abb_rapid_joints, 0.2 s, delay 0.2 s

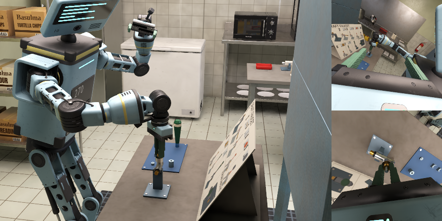R joints 90 46 -71 77 -101 98 165, 550 -351 144, 0 0 -100, -70 72 0, 17. L joints 68 48 -3 126 -64 67 12, 337 168 506, 21 -97 -12, -94 -23 25, 110. Torso joints 499. Base. Camera 875 -1691 823, -21 92 -35, 98 22 1
T_ROB_R: MoveAbsJ [89.7,45.9,-70.9,77.0,-101.0,97.9,164.7], vmax, fine, tool0;
T_ROB_R: g_MoveTo 16.6;
T_ROB_L: MoveAbsJ [68.0,48.0,-3.5,126.4,-63.6,67.4,11.8], vmax, fine, tool0;
T_ROB_L: g_MoveTo 110.0;
Set_torso [498.7];
Set_base [0.0,0.0,0.0];

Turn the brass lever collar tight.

T_ROB_R: MoveAbsJ [89.7,45.9,-70.9,76.8,-101.0,97.9,164.6], vmax, fine, tool0;
T_ROB_R: g_MoveTo 26.6;
